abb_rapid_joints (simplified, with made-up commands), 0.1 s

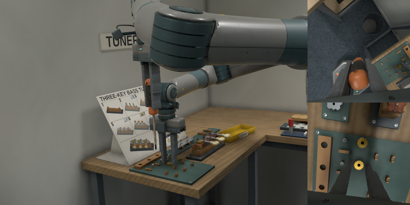R joints 74 3 -92 80 -105 85 -4, 590 89 26, 0 0 -100, -99 14 0, 34. L joints 97 62 -79 118 101 -104 111, 503 350 300, -1 -1 -100, 80 -59 0, 33. Torso joints 788. Base. Camera 67 1153 475, 47 -86 -19, -88 -46 -6
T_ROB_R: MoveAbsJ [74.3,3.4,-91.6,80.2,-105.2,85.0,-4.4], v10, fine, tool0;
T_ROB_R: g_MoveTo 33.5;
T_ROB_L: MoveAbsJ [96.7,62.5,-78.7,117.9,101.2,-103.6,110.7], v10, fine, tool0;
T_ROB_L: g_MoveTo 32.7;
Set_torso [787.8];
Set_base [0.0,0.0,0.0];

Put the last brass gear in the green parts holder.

T_ROB_R: MoveAbsJ [76.3,5.9,-90.4,85.1,-103.5,87.1,-2.5], v200, fine, tool0;
T_ROB_L: MoveAbsJ [96.7,62.4,-78.7,117.9,101.2,-103.6,110.8], v10, fine, tool0;
T_ROB_L: g_MoveTo 22.9;
Set_base [0.1,-0.1,0.0];
